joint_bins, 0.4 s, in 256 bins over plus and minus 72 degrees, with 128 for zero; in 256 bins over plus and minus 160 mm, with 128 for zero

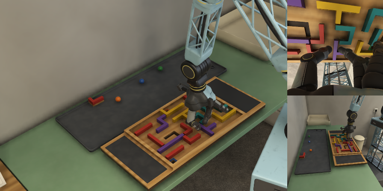R joints 4 31 -11 136 2 15 93, 472 -125 78, -5 -8 -100, -32 -94 9, 18, tips 0 -22 176, 30 117 164, 0 20 178, -30 112 167. Torso joints 547. Base. Camera -22 1083 1231, 42 -67 -61, -88 -48 -7

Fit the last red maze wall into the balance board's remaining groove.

133 132 138 112 109 138 106 34 128 127 128 128 133 124 128 129 128 128 137 121 128 128 128 128
